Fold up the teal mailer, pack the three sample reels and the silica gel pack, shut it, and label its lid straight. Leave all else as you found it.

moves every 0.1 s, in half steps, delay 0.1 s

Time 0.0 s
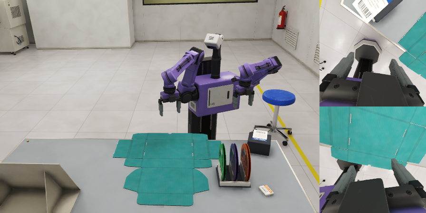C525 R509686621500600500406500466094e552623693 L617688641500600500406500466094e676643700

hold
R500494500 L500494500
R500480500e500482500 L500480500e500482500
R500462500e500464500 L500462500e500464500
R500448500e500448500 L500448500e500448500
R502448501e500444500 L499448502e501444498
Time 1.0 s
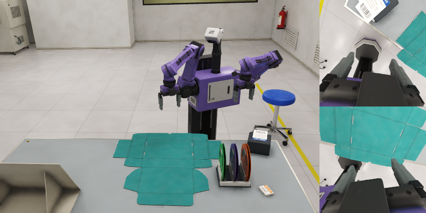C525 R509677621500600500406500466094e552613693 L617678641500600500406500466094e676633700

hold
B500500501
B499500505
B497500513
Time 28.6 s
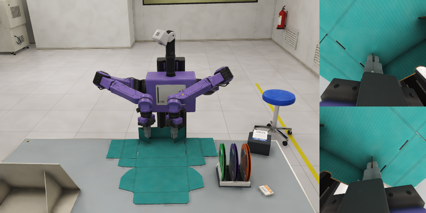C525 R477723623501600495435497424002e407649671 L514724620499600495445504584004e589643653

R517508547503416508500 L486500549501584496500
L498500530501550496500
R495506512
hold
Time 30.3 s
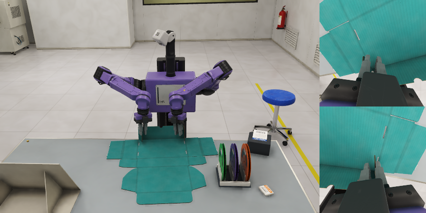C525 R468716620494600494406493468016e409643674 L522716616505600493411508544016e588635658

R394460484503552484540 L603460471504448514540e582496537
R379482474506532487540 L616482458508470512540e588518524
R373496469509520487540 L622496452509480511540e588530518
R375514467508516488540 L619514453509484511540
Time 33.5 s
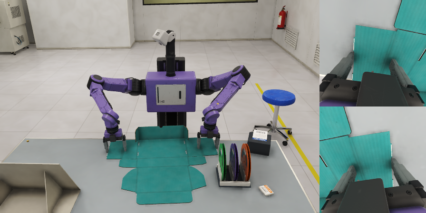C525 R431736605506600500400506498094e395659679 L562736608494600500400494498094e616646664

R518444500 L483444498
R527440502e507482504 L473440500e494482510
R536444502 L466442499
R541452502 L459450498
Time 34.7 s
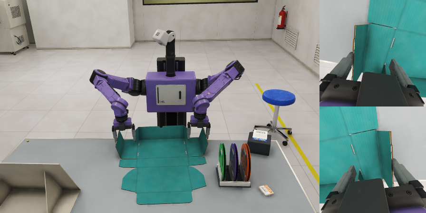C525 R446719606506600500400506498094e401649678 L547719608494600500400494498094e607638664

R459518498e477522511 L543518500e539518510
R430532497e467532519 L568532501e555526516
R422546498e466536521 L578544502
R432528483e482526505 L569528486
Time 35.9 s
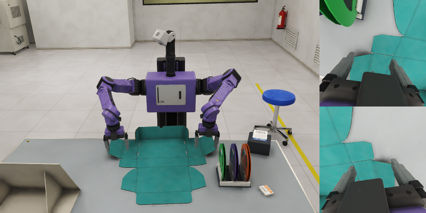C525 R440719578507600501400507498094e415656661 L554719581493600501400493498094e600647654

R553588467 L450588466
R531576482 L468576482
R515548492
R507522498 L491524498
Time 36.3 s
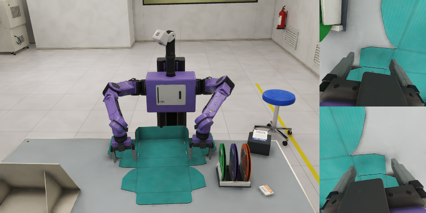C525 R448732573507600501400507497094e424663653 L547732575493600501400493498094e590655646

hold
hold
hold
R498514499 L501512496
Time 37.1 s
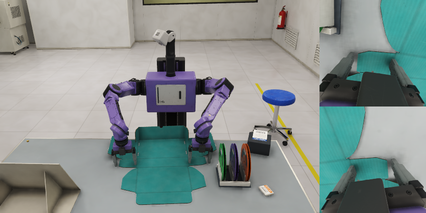C525 R448736572507600500400507498094e425665653 L546736574493600500400493498094e588658645

R521502500 L477502499
R523502501 L477502499
R518498500 L484498500e497506497
R511480499 L490480499
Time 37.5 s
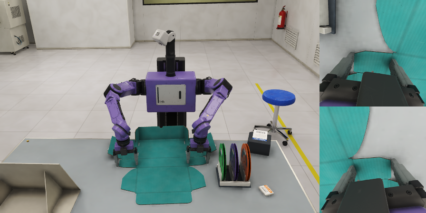C525 R450736573506600500400506498094e426665652 L544736574494600500400494498094e586658644

R514458499e500488503 L489458501
R521436500e505480504 L480438501
R527430502e507478504 L473432500
R526448501 L473448500
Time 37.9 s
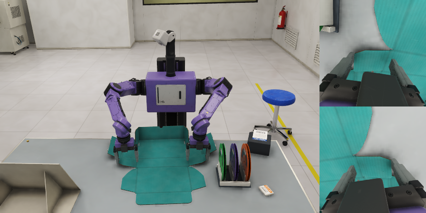C525 R451730572506600500400506498094e426663652 L543730574495600500400495498094e586657645

R516474500 L484474500
R491506498 L508506499
R470530498 L531530501
R464554498 L537554500
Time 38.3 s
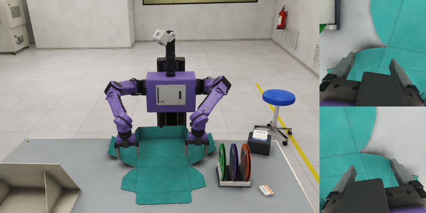C525 R452726572506600500400506498094e427661653 L542726574494600500400494498094e585655645

R472568499 L528566501499502502500
R486556501 L514554502
hold
L503512500500500500500
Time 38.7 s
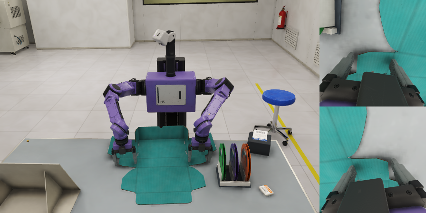C525 R448735572507600500400507498094e425665653 L546735574493600500400493499094e588658645

hold
R500500500500502500500
R500500500
hold
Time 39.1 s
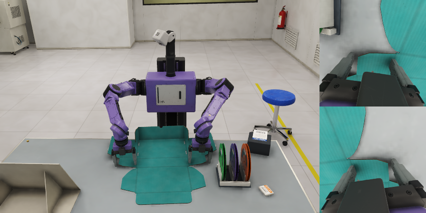C525 R448736572507600500400507498094e425665652 L546736574493600500400493499094e588658645

hold
R510498501 L489500501
R520494502 L480496501
R523482501 L476484500
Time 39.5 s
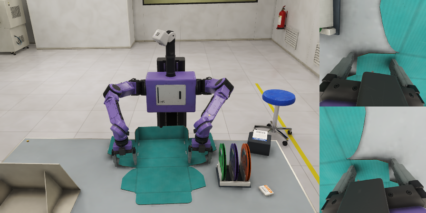C525 R449736572507600500400507498094e425665652 L545736574493600500400493498094e588658645

R520468502 L476470500
R518456500 L477456499
R526450501 L473448500e487486502
R531450501e510484501 L467448501
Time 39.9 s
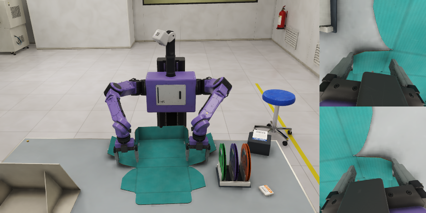C525 R451731572506600500400506499094e426663652 L542731573494600500400494498094e586657645

R540452500 L462452501
R545458500 L455458500
R554462499 L448462499
R569468500497500492500 L430468497496500507500
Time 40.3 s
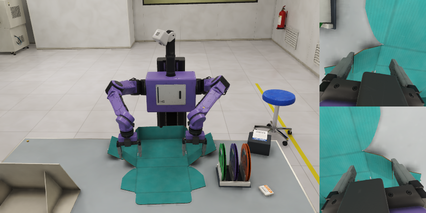C525 R457723573506600500400506498094e429660653 L537723574494600500400494498094e582654645

R585472500493500486494 L415472497492500512494
R597478502491500476500 L402478499490498523500
R597488502492500466488 L402488499491498535488
R588510503495500451500 L412510500495498549500e528522493
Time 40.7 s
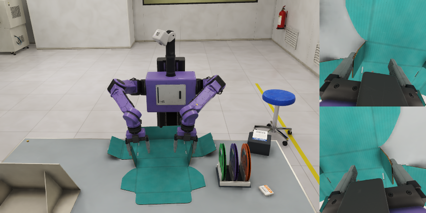C525 R470718573514599497401514498078e432657652 L524718573487599496401487498078e577653645

R575532499498500442492 L425532498497500558492e553540488
R557556499500502439500 L445556497498500560500e566558486
R541568499499502446500 L460568497498500554500
R521558500500502463500 L477558499498500538500
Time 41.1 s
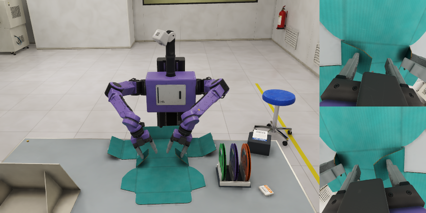C525 R482724573542591496409542498070e428662652 L512724573459591495409459499070e582658644

R510536498500500479500
hold
R499500502500500500500 L502500501500500500500
R486472501498500520500e507478501 L516474500502500480500
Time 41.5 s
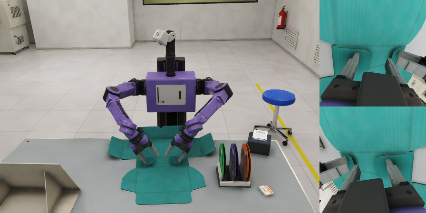C525 R483729573553585495415553498070e424669652 L510729573448585494415448499070e587664643

R469442499500500543497e529446504 L533444499502500459496
R448432499499500565500 L554434502501500435500
R431444500498500578474 L570442503501500423475
R421466499499500568500 L578464502500498431500
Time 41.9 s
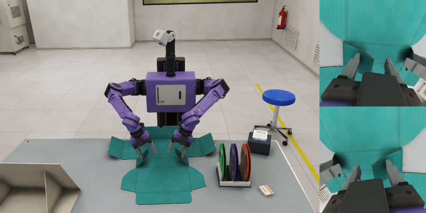C525 R478722573532595495405532498052e427662652 L515722573468595495405468499051e582658644

R418482497500502551474 L581482499501498448474
R420494494505500531500 L578494496505500470500
R432500496510500516500 L571500498510500485500
R453502496510500506500 L551500497511500494500
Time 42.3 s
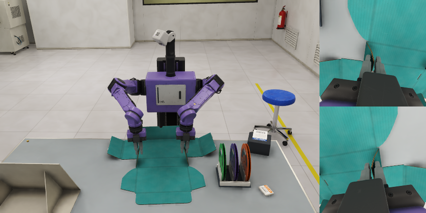C525 R466719572506600496400505498014e433656653 L527719573495600496400495498014e575652646

L528502498
hold
hold
R499498502 L502500501
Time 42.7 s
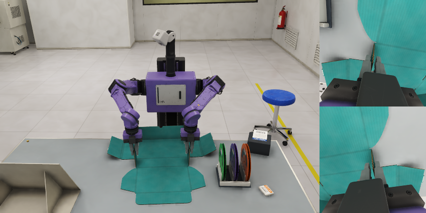C525 R461719572504600500400504498014e434657652 L532719573497600500400497498014e576654645

hold
hold
R500500500500500500486 L500500500500500500486
hold
hold
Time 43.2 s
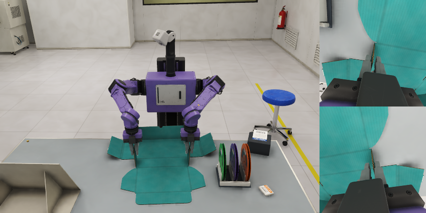C525 R461719572504600500400504498006e434657652 L532719573497600500400497498009e576654645

hold
R498500499 L500500497500502500500
R498500493500504500500 L500500482500504500500
R498500485500508500500 L499500465498508499500
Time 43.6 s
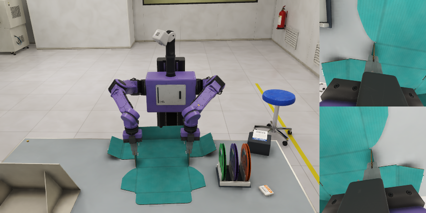C525 R461719572504600500400504498002e434657652 L532719573496600500400496499002e576654645

R496500478499510502500 L497500452498510499500
R496500475499510502500 L497500449498512499500
R496500480499508502500 L496500462
R498500490499504502512
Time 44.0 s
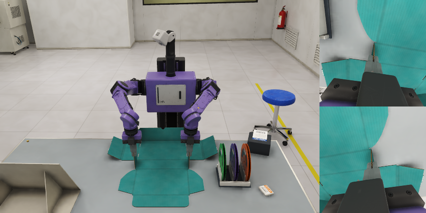C525 R461719569504600500400504504002e437660650 L532719566496600500400496504002e569661643

hold
hold
R500498500500500500500
hold
R500500500
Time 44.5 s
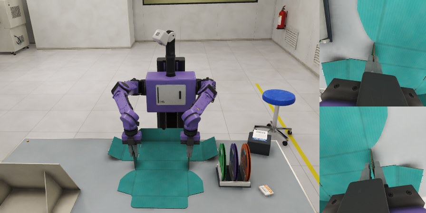C525 R460719568504600499400504505014e438660650 L532719564497600500400497505002e564665642

hold
hold
R501494508503500500500 L500494506487500499500
R501488517504500501500 L501490514477500499500e574420519
R501482523506498500500 L501486523469498499500e588402530
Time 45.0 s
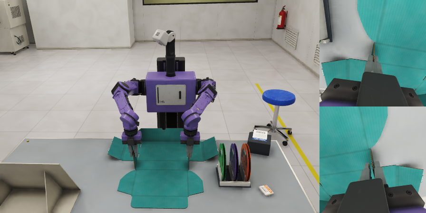C525 R461719568504600500400504505014e438660650 L532719564497600499400497505002e565664642

R502482528507498501500 L502484531462500498500
R502482534508498499500e478486510 L500482540450500499500
R503484542514498499500 L497482548439500497500
R503486548520496499500 L495484557432500499500
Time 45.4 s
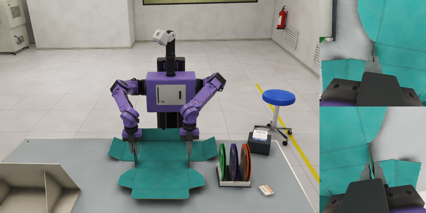C525 R461716572503600503400503504014e436658651 L532717568499598478400500504002e579648648

R502492549524496500500 L493488560429500499500e482382599
R503502545528496501500 L493496560430500497500e428392607
R503510540528498501500 L495502557436500497500
R500510527 L500504543457500497500
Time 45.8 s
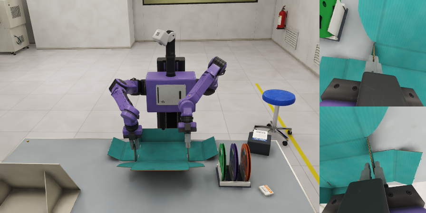C525 R461715580504599515400503503014e435657652 L531714576501582442400503502002e578629663

L502504525
R500502506
hold
hold
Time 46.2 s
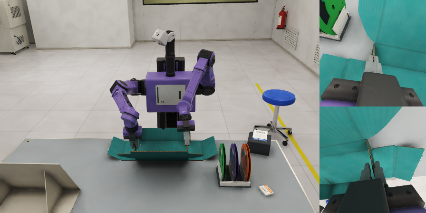C525 R461716583503597523400503503014e436658651 L531714581502570429400504501002e566622673

hold
R500498497502500501500
hold
R501498496500500503500
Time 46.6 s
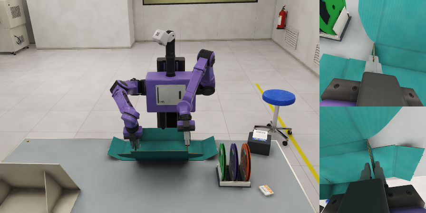C525 R461716583503597524400503503014e437659651 L531714581502570429400503501002e565621674

R500498497500500503486
hold
R498500499500500500500
hold
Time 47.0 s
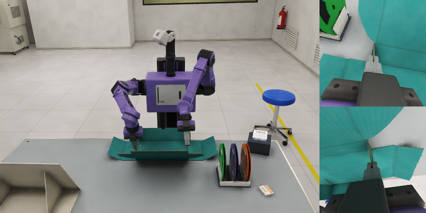C525 R461716583502597524400501502002e438659650 L531714581502570429400503501002e565621674

L501500498498500499528
hold
R500500500 L500500500
hold
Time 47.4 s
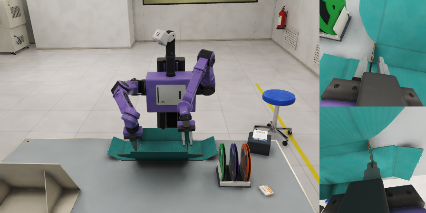C525 R461716583502597525400502502002e438659650 L531715581502570428400504501030e565621674

L500494506
L500470527
R500500500494500500500 L502444549501504498500
R501500508483500501500 L501442559512528489500
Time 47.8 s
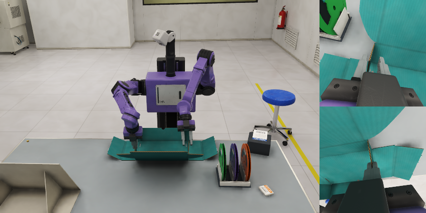C525 R461716583502597525400502503002e438659650 L531714582502570428400504501030e565621675

R500502521466500502500 L501458557524556479526
R501506530456500501500 L500478548535578469500e681534467
R502508534451500502500 L503490542542592465500
R504510535449498500500e404456573 L506494542546598463500
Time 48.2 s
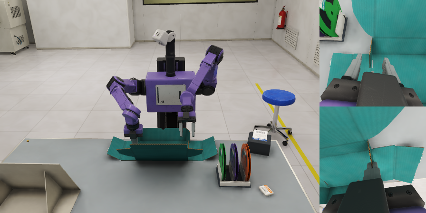C525 R461716585501599512400501503002e429652656 L531706591493576436404512524056e583618678

R504512535449498500500e415468569 L508496542546602463500
R504516535451498502500e426478566 L510498546547602462500
R504518535451498502500 L513498546547602462500
R504520535451498502500 L514500544549602463500
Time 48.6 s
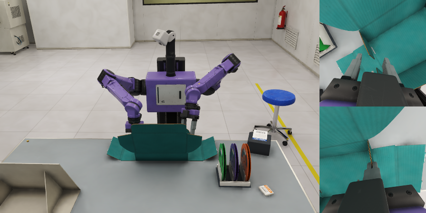C525 R461718590500599483400500503002e415646667 L532705598484592463434518573056e603630669

R504522532452498500500 L517506541547600464500
R502524531451498502500e463494545 L515522537541588469500e473536452
R503524527453498502500 L513536533532572475500e475532459
R506518521467498501500 L510534525522546484500e483524471
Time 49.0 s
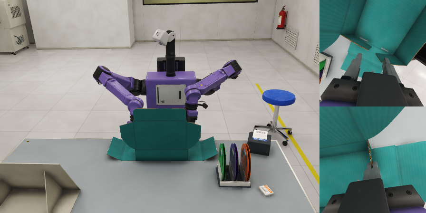C525 R461721595499590456400500503002e407643676 L535706605493600494484505599056e602637662

R505510512 Le490514484
hold
L502502501501502498500
hold
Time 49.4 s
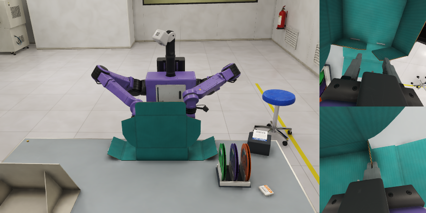C525 R462723598499583444400500502002e405643679 L536710608499600504504496600056e600640658

hold
L502510510
L505518515
L502522504
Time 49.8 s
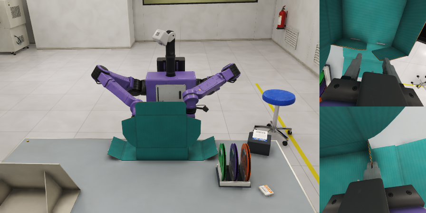C525 R462723598499583444400500502002e404643679 L536710608500600504504496600056e600640658

L496522486
L490522472
L488524465
L485528466
